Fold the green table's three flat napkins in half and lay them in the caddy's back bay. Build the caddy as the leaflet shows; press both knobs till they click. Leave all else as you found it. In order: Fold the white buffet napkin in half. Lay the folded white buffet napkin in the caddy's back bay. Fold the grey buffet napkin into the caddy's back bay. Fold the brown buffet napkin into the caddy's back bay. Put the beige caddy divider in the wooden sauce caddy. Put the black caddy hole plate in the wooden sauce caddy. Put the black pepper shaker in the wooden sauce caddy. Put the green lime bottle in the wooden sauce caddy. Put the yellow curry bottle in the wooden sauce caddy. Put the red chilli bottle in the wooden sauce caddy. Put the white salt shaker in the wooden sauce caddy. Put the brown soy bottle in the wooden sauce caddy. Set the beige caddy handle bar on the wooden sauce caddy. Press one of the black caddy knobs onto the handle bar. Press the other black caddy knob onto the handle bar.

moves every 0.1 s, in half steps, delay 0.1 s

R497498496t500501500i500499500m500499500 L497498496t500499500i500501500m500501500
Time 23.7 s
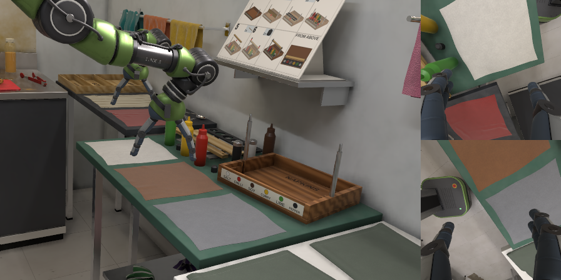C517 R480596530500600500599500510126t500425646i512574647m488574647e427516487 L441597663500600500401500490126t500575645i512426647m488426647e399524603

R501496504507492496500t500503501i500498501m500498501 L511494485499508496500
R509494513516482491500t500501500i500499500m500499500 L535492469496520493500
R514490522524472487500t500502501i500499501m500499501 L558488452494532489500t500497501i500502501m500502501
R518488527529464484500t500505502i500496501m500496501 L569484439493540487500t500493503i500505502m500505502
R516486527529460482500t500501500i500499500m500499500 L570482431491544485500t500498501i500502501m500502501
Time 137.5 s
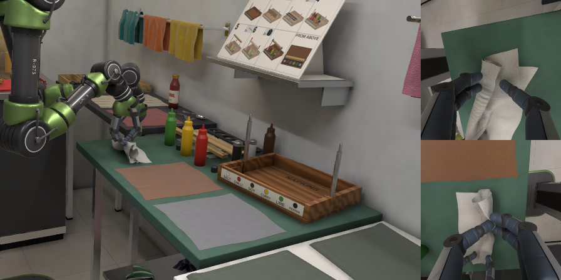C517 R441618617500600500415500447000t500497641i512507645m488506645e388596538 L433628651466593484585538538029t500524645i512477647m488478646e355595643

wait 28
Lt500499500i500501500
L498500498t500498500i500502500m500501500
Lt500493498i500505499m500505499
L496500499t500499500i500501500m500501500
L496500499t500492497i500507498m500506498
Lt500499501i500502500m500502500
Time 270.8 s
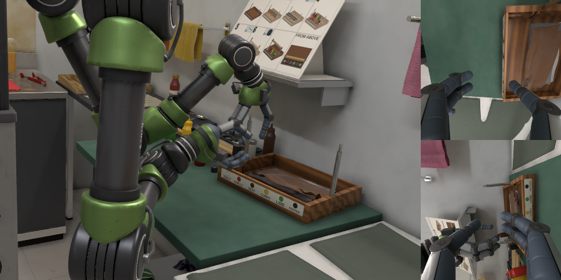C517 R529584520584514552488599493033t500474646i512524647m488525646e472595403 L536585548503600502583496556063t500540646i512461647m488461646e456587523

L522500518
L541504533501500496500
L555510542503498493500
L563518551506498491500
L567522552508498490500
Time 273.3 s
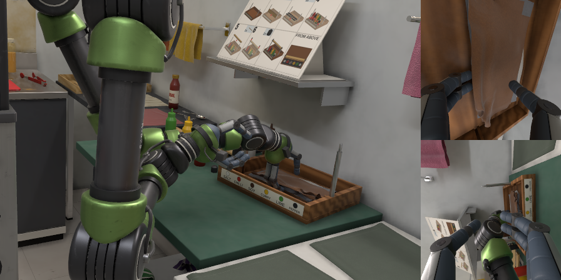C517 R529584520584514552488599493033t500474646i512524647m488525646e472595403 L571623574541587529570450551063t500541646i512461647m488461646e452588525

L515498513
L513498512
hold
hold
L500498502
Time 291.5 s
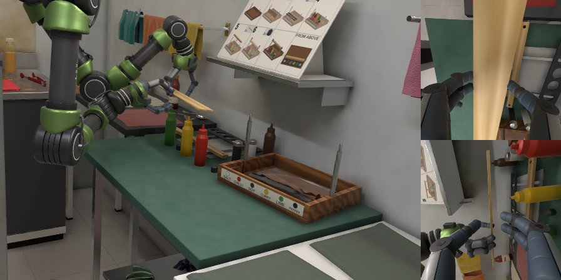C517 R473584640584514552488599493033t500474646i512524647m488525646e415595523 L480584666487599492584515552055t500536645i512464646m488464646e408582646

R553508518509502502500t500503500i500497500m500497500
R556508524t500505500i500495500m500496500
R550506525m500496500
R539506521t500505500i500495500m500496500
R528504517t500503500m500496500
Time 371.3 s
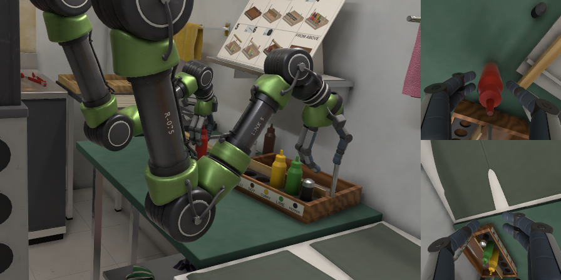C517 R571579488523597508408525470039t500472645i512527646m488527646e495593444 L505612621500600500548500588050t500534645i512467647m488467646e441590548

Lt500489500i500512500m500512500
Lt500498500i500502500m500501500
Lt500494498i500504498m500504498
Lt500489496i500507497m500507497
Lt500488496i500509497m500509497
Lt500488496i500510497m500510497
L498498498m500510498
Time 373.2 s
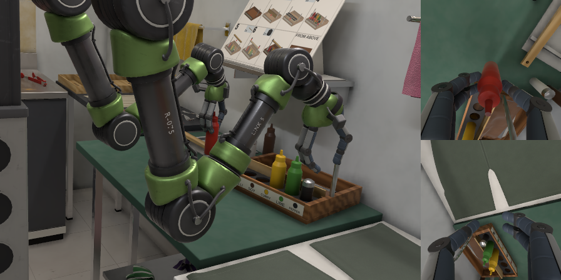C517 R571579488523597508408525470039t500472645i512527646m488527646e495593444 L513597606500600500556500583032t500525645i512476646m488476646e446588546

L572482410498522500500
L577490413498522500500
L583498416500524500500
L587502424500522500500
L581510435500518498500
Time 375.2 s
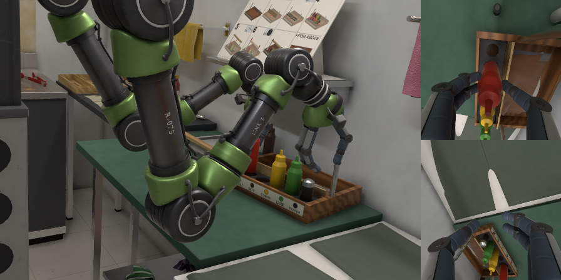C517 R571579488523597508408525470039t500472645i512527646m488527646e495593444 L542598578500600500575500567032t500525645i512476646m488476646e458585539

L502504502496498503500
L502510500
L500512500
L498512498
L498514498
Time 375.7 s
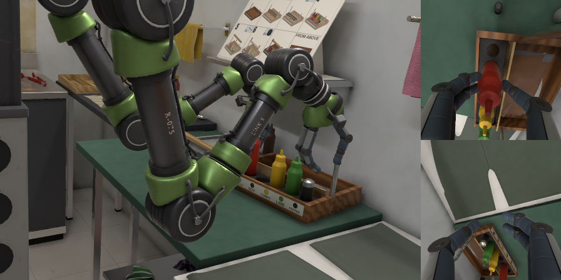C517 R571579488523597508408525470039t500472645i512527646m488527646e495593444 L543600578499600498574502567032t500525645i512476646m488476646e459584539

L498514498
L498514498
L498514498
L498514498
L498514498
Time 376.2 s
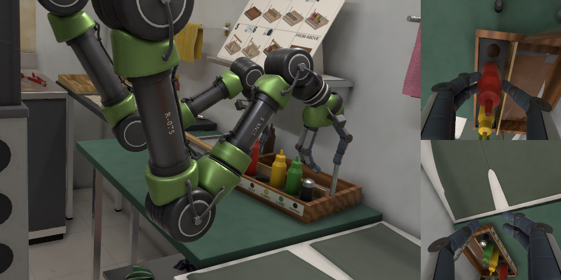C517 R571579488523597508408525470039t500472645i512527646m488527646e495593444 L542603578499600498574502567032t500525645i512476646m488476646e458585539

L498514500
L498514500
L498514500
L500514498t500489497i500511497m500511496
L500514498
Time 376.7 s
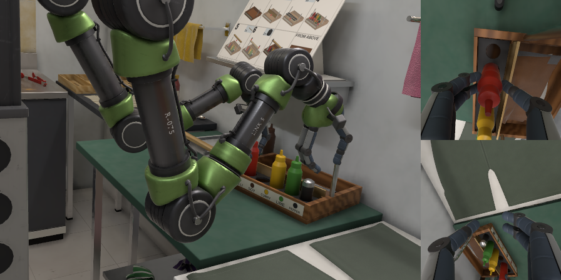C517 R571579488523597508408525470039t500472645i512527646m488527646e495593444 L542606578499600498574502567032t500525645i512476646m488476646e457586539

L498512498
L498510498
L498506498
L498506500
hold
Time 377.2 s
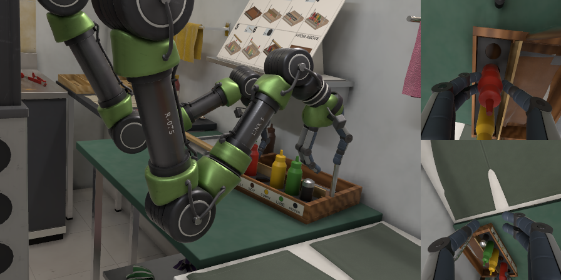C517 R571579488523597508408525470039t500472645i512527646m488527646e495593444 L543609578499600498574502567032t500525645i512476646m488476646e456586538

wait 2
L498500498t500493498i500507498m500507498
Lt500498500i500502500m500502500
Lt500501500i500499500m500499500
Lt500502500i500497500m500498500
Lt500503500i500496500m500497500
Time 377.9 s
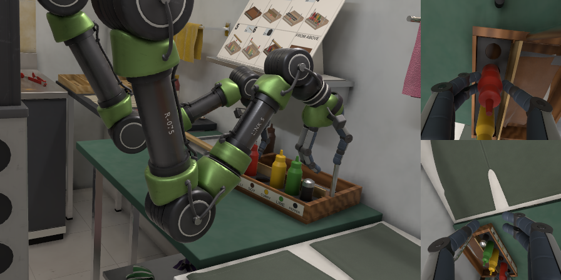C517 R571579488523597508408525470039t500472645i512527646m488527646e495593444 L542609578499600498574502567035t500526645i512475647m488475646e456586538

Lt500505500i500494500m500495500
Lt500506500i500494500m500493500
hold
hold
hold
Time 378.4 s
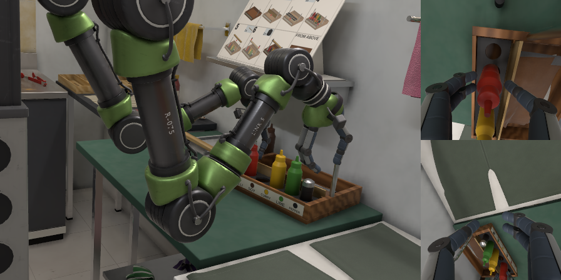C517 R571579488523597508408525470039t500472645i512527646m488527646e495593444 L542609578499600498574502567048t500533645i512468646m488468646e456587538

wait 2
L489488508
L479476518
L458466533502500498500t500501500
L437460543504498497500t500502500i500499500m500499500
L418462549509494494500
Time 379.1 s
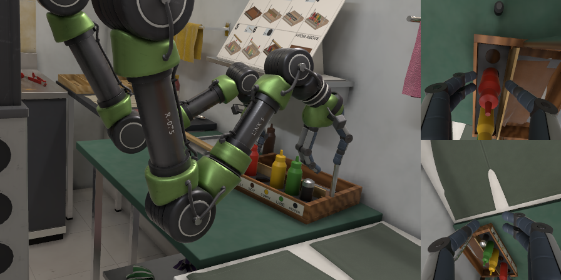C517 R571579488523597508408524470039t500472645i512527646m488527646e495593444 L539606581499600498574502567050t500534645i512467646m488467646e455587539

L410466551512490489500i500498500
L409476555516486487500
L417482565517486484500i500499500
L434490578518486486500
L455496591518486486500
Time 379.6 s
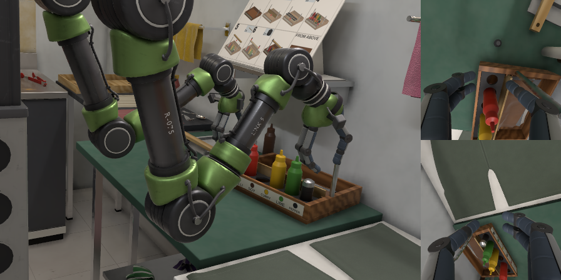C517 R570579488523597508408525470039t500472645i512527646m488527646e495593444 L524601592507599507569490572052t500535645i512466646m488466646e444591538

L477500600516488489500
L496504603514488489500
L518506600514490489500
L537510595512492489500
L556514585513492491500
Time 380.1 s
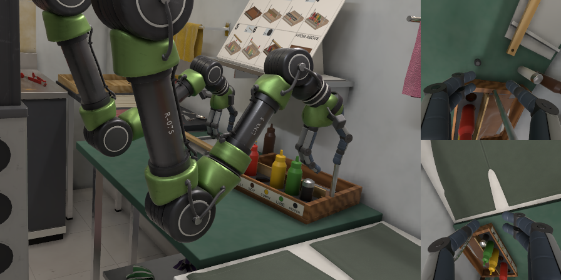C517 R571579488523597508408525470039t500472645i512527646m488527646e495593444 L521601612514598517562478576052t500535645i512466646m488466646e441591542

L567516579511494492500
L577520570
L580520564505498495500
L579522558
L573520551
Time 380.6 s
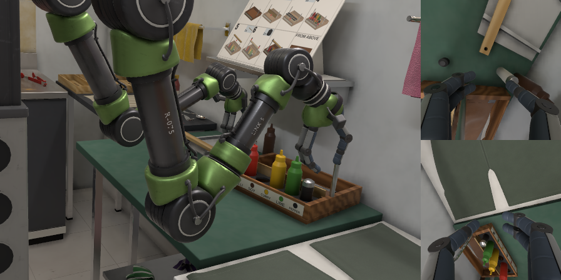C517 R571579488523597508408525470039t500472645i512527646m488527646e495593444 L535605627517596522558472576052t500535645i512466646m488466646e450586549

L566520544
L556518536
L542524528
L531528522
L519534515
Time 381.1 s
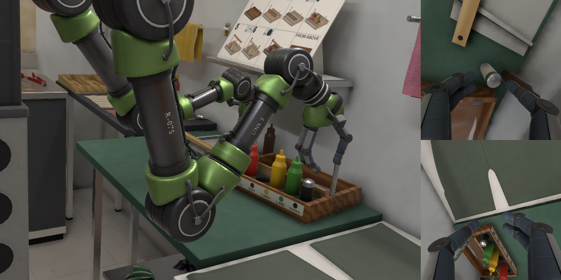C517 R571579488523597508408525470039t500472645i512527646m488527646e495593444 L546609634517596523558472576052t500535645i512466646m488466646e459579556

L510534508
L505530503
L502524500
L500516498
hold
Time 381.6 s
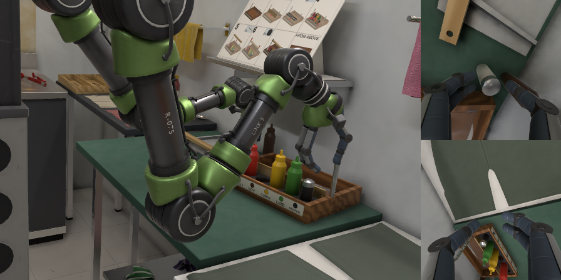C517 R571579488523597508408525470039t500472645i512527646m488527646e495593444 L549616636518596523558471576052t500535645i512466646m488466646e461578557

hold
hold
hold
Lt500492500i500508500m500508500
Lt500489500i500512500m500511500
Lt500489500i500512500m500511500
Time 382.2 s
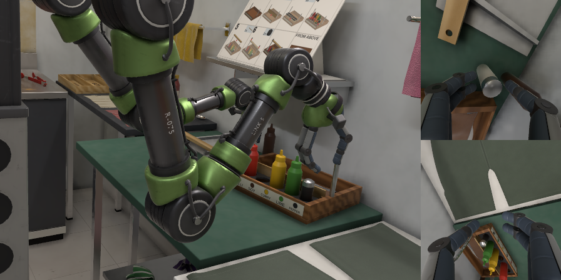C517 R571579488523597508408525470039t500472645i512527646m488527646e495593444 L549617636518596523558471576045t500531645i512469647m488470646e461578557

Lt500489500i500512500m500511500
Lt500498500i500501500m500501500
Lt500497499i500503499m500501500
Lt500492497i500506497m500505498
Lt500489496i500510497m500509497
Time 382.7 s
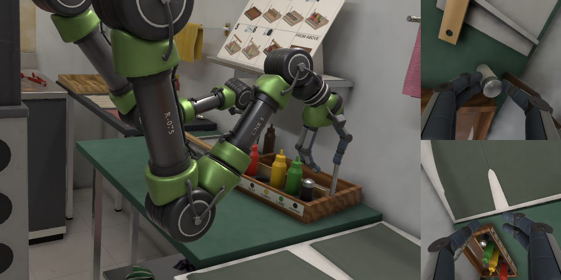C517 R571579488523597508408525470039t500472645i512527646m488527646e495593444 L549617636518596523558471576029t500523645i512477647m488477646e461578557

hold
Lt500489497i500511497m500509498
Lt500490497
hold
hold
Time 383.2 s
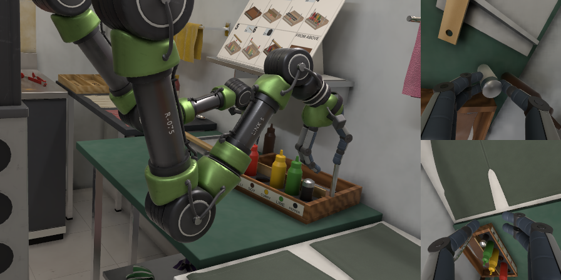C517 R571579488523597508408525470039t500472645i512527646m488527646e495593444 L549617636518596523558471576026t500521644i512478646m488479646e461578557

L493482493
L483468487
L464454471502498500500
L444448456
L429450441500496500500
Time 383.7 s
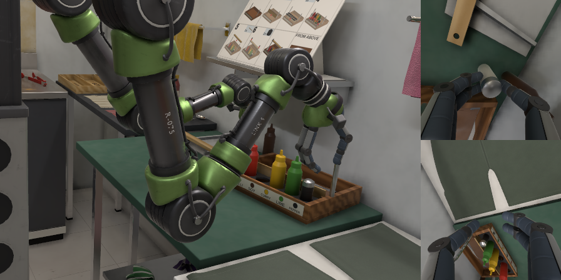C517 R571579488523597508408524470039t500472645i512527646m488527646e495593444 L546612634518596523558471576026t500521644i512478646m488479646e459579556

L421454432
L420458428
L420462426
L421464422
L425466419
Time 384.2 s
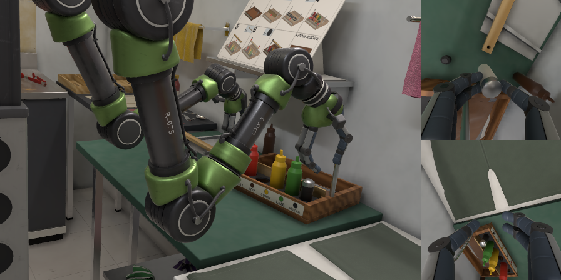C517 R571579488523597508408524470039t500472645i512527646m488527646e495593444 L532604622518596524556470577026t500521644i512478646m488479646e449587547

L435468411500502502500
L450470404500506502500
L475476397500510502500
L499482394498514500500
L527490399498516500500
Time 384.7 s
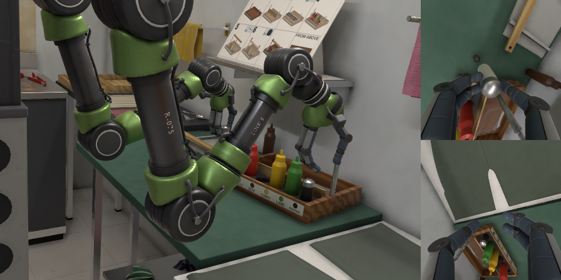C517 R570579488523597508408525470039t500472645i512527646m488527646e495593444 L522599604518595524559470575026t500521644i512478646m488479646e438593538

L546498405498516500500
L558508423500514500500
L557516440500512500500
L545522460500510500500
L532524475
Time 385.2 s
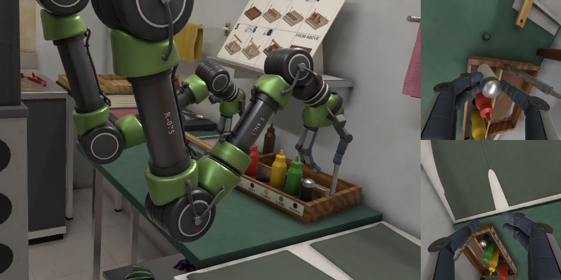C517 R571579488523597508408525470039t500472645i512527646m488527646e495593444 L530599588520596522566471569026t500521644i512478646m488479646e439593533

hold
L507510495
L502502498
hold
hold
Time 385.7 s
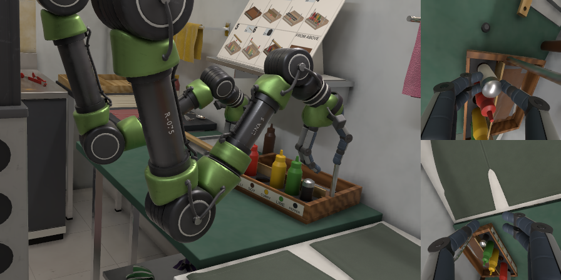C517 R571579488523597508408525470039t500472645i512527646m488527646e495593444 L534602586520596521567471568026t500521644i512478646m488479646e439593532

hold
L502502502495502503500
L505504503491502506500
L505508505489502506500m500509497
L503510504
L500512500
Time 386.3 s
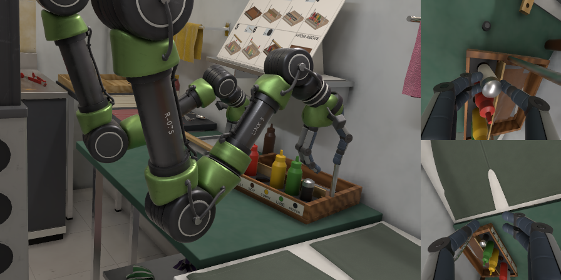C517 R571579488523597508408525470039t500472645i512527646m488527646e495593444 L534604587518597517569475568026t500521644i512478646m488479646e441593534

L498512500
L498514498
L498514498
L498516498
L498514498
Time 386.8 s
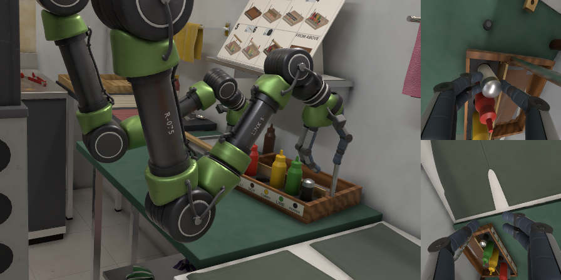C517 R571579488523597508408525470039t500472645i512527646m488527646e495593444 L534606587517597516569477569026t500521644i512478646m488479646e441593534

L498514498
L498514498
L498516498
L498516500
L498514500
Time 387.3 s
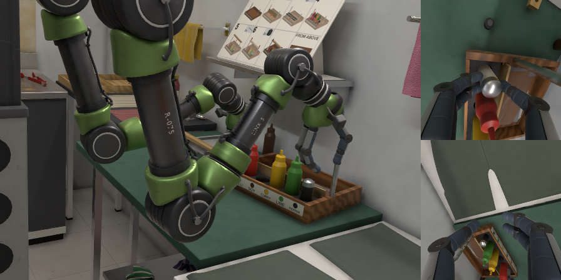C517 R571579488523597508408525470039t500472645i512527646m488527646e495593444 L534610587517597516569477569026t500521644i512478646m488479646e440593533

L500514500
L500512498
L500512498
L498508498
L498508498
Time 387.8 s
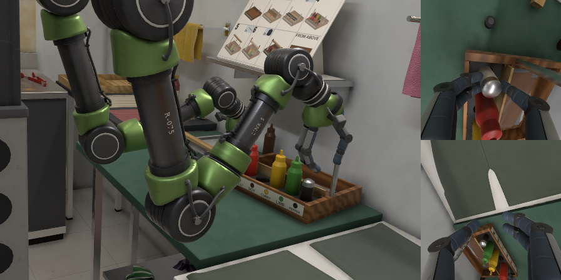C517 R571579488523597508408525470039t500472645i512527646m488527646e495593444 L535612587518597516569477569026t500521644i512478646m488479646e439593533

hold
hold
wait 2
L498500500t500491498i500510497
Lt500496499i500505499m500504499
Lt500501500i500499500m500499500
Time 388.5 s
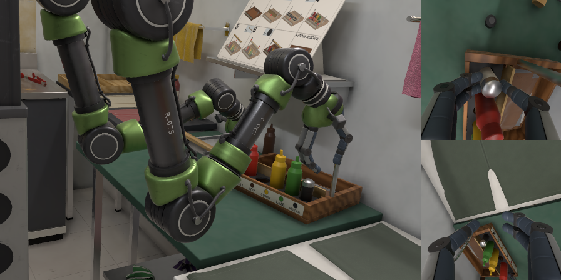C517 R571579488523597508408525470039t500472645i512527646m488527646e495593444 L534613587518597516569476569026t500521644i512478646m488479646e439593533

Lt500501500i500498500m500498500
Lt500502500i500497500m500497500
Lt500503500i500496500m500496500
Lt500506500i500495500m500494500
hold
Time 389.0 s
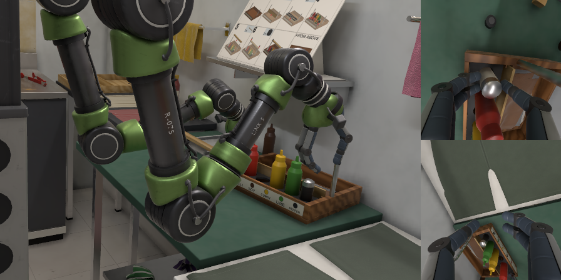C517 R571579488523597508408524470039t500472645i512527646m488527646e495593444 L534614587518597516569477569033t500525645i512474647m488475646e439593533

Lt500504501
hold
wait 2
L492486502t500501500i500499500
L481474508t500502500i500498500m500498500
L463462522502498498500
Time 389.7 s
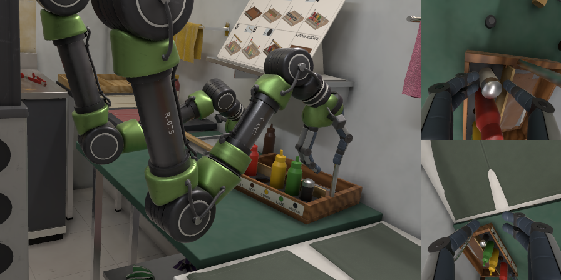C517 R571579488523597508408525470039t500472645i512527646m488527646e495593444 L534613587518597516569477569042t500530646i512471647m488471646e439593533

L446458535505494497500t500502500i500497500m500497500
L434464546509490494500i500498500
L427472555513486491500t500503500i500497500m500497500
L436484566513484491500
L446494576511486492500t500504500i500496500m500497500
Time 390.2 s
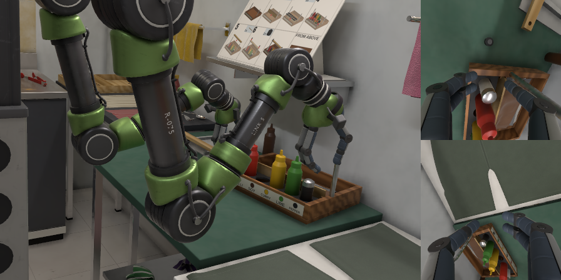C517 R571579488523597508408525470039t500472645i512527646m488527646e495593444 L525607594520596520565472570048t500533646i512468647m488468646e434595532

L468502586509490494500i500497500
L489510590507492495500t500503500i500497500m500497500
L508514592505494497500
L522518591505496497500i500498500m500498500
L534518589t500501500
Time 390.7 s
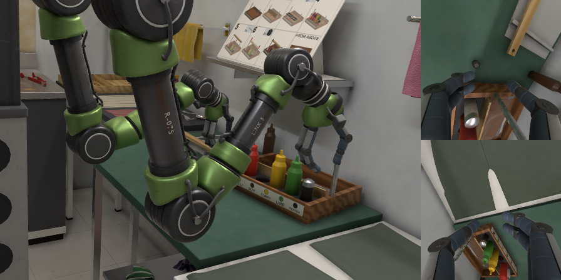C517 R571579488523597508408525470039t500472645i512527646m488527646e495593444 L520607610522594526559466573056t500537646i512464646m488464646e433594535

L543518585
L552516579502498500500
L558514576
L563512573
L565512571
